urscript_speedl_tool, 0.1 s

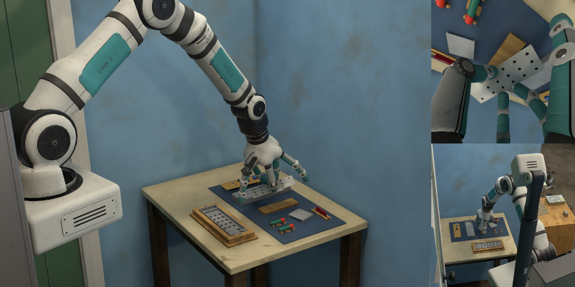R 119 746 1610, 24 95 21, -15 -18 97, 33, tips 0 -24 145, 92 -30 144, 14 20 145, -14 20 145, -89 -29 145. Camera 828, -2 36 93, 100 4 0

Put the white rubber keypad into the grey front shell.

speedl(in_tool([0.095, -0.067, -0.061, -0.02, -0.05, 1.11]), a=5)
rq_move(226)
set_thumb([0.000, 0.000, 0.000])
set_index([0.000, 0.000, 0.000])
set_middle([0.000, 0.000, 0.000])
set_ring([0.000, 0.000, 0.000])
set_little([0.000, 0.000, 0.000])
